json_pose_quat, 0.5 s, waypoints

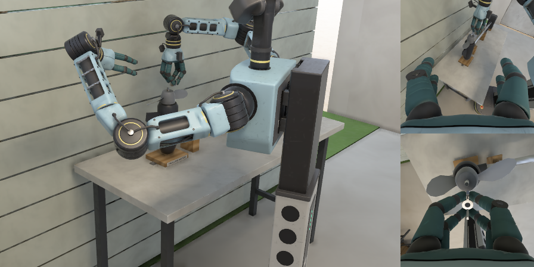R 464 -274 352, 0 0 -100, -53 -85 0, 0, tips 19 -7 130, 19 9 131, -19 8 131, -19 -7 131. L 500 111 488, 4 -87 -48, -98 -12 14, 112, tips 19 66 131, 19 -66 131, -19 -66 131, -19 66 131. Base. Camera -289 1457 905, 32 -87 -38, -93 -35 4
{"right": {"position": [0.464, -0.274, 0.352], "rotation": [0.001, -0.961, 0.275, 0.000], "gripper": 0.000, "thumb": [0.019, -0.007, 0.130], "index": [0.019, 0.009, 0.131], "middle": [-0.019, 0.008, 0.131], "ring": [-0.019, -0.007, 0.131]}, "left": {"position": [0.500, 0.111, 0.488], "rotation": [0.379, 0.667, -0.545, 0.337], "gripper": 0.112, "thumb": [0.019, 0.066, 0.131], "index": [0.019, -0.066, 0.131], "middle": [-0.019, -0.066, 0.131], "ring": [-0.019, 0.066, 0.131]}, "base": [0.000, 0.000, 0.000]}

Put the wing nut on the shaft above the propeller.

{"right": {"position": [0.490, -0.288, 0.339], "thumb": [0.019, 0.005, 0.125], "index": [0.019, -0.010, 0.121], "middle": [-0.019, -0.010, 0.121], "ring": [-0.019, 0.011, 0.121]}, "left": {"rotation": [0.380, 0.667, -0.545, 0.337]}}
